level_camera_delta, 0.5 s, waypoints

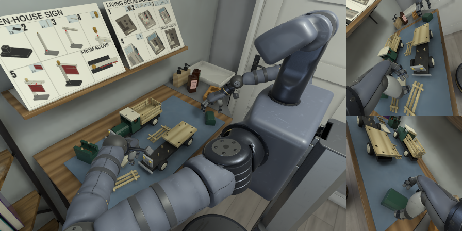R 258 729 950, 0 100 0, -100 0 4, 73, tips 15 3 125, 24 91 125, 6 91 125, -10 40 66, -22 39 60. L -129 668 534, 0 100 3, -11 3 -99, 19, tips 15 -30 124, 23 -63 125, 6 -64 125, -10 -40 66, -21 -40 59. Base. Camera 820, 3 63 78, 100 -5 0

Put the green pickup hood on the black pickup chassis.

R501503500500500500501t500500500i500500500m500500500r500499500l500500500 L471503468497460500499t500500500i500500500m500500500r500500500l500500500 B500500500
